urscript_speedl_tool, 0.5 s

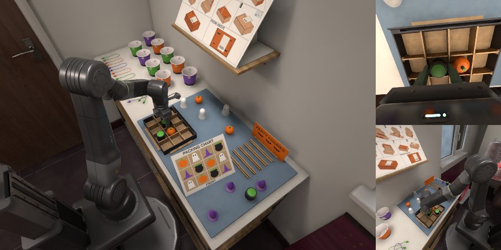R -155 823 695, 0 100 0, 54 0 -84, 47. Base. Camera 883, -3 78 63, 100 4 0

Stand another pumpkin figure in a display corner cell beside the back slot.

speedl(in_tool([0.049, -0.012, -0.067, 0.00, 0.00, 0.00]), a=5)
rq_move(186)
set_base([0.000, 0.000, 0.000])
